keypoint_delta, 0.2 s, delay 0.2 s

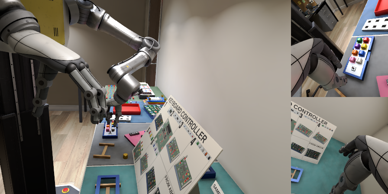R -137 137 348, 5 100 0, 99 -5 -14, 104, tips 9 -10 133, 25 112 135, 7 113 135, -11 113 131. L -138 387 860, -2 100 2, 82 3 -57, 12, tips 15 -30 134, 16 -71 135, 7 -47 80, -11 -44 71. Base. Camera 480, 2 28 96, 100 -6 0

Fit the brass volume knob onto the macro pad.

R500500500 L527500457501501514490500477t500500500i500500500m500500500r500500500 B500500500
